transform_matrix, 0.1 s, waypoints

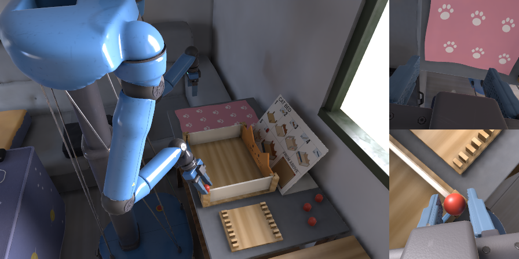R 277 -204 130, 44 -37 -82, -64 -77 0, 38. L 378 427 202, 0 0 -100, 0 -100 0, 94. Base. Camera 55 -867 1082, 19 72 -67, 97 -25 0
right matrix: 0.630 -0.639 0.441 0.277 -0.523 -0.769 -0.368 -0.204 0.574 0.001 -0.819 0.130; gripper: 0.038
left matrix: 1.000 0.001 0.004 0.378 0.001 -1.000 0.002 0.427 0.004 -0.002 -1.000 0.202; gripper: 0.094
base: 0.000 0.000 0.000

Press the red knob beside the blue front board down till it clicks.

right matrix: 0.627 -0.638 0.447 0.277 -0.523 -0.770 -0.365 -0.204 0.577 -0.005 -0.817 0.150
left matrix: 1.000 0.001 0.004 0.378 0.001 -1.000 0.002 0.427 0.004 -0.002 -1.000 0.203
